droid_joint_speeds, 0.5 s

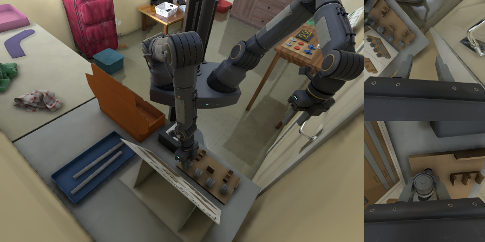R joints -23 66 -14 110 -33 -2 3, 429 -52 44, 17 17 -97, -72 70 0, 38. L joints 3 18 10 89 -23 77 13, 461 251 403, 0 0 -100, 0 100 0, 46. Torso joints 585. Base. Camera 857 -229 868, -63 16 -76, 9 99 13

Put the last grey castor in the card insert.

[0.03, 0.10, -0.16, 0.18, 0.03, -0.68, -0.09, 1.00, 0.00, 0.00, 0.00, 0.00, 0.00, 0.00, 0.00, 0.58, 0.000, 0.000, 0.000, 0.000]
